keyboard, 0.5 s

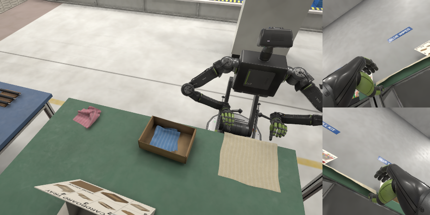R 407 1004 764, -15 23 -96, -8 -97 -22, 50, tips 15 15 124, 21 79 125, 4 80 125, -13 80 122, -28 81 109. L 644 1007 693, -45 23 -86, 7 97 23, 50, tips 15 -14 125, 21 -79 125, 4 -79 125, -12 -80 122, -28 -81 109. Base. Camera 1014, -1 73 68, 100 2 0

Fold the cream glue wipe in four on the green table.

R> a3 f7 s10 k9 j3 L> a4 f7 s11 k9 j3
